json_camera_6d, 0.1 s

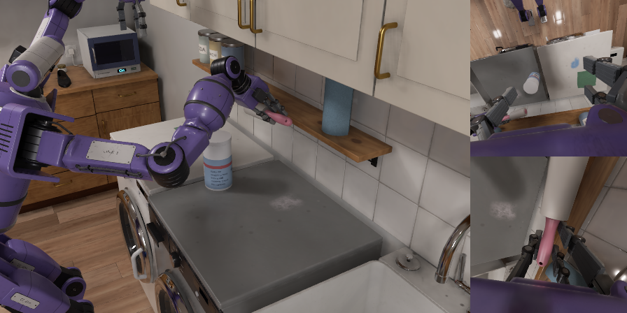R 123 -135 1442, 61 46 64, 55 -83 8, 28. L -328 -414 1494, 2 88 47, -47 -40 78, 128. Camera 880, -2 -88 -47
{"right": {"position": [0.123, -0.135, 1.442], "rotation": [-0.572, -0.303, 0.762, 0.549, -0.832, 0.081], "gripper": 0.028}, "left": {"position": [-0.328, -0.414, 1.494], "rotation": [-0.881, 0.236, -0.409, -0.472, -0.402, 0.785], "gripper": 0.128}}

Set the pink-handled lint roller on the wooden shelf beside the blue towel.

{"right": {"position": [0.125, -0.162, 1.453], "rotation": [-0.502, -0.376, 0.779, 0.560, -0.828, -0.039], "gripper": 0.013}, "left": {"position": [-0.328, -0.414, 1.494], "rotation": [-0.882, 0.236, -0.409, -0.472, -0.401, 0.785], "gripper": 0.128}}
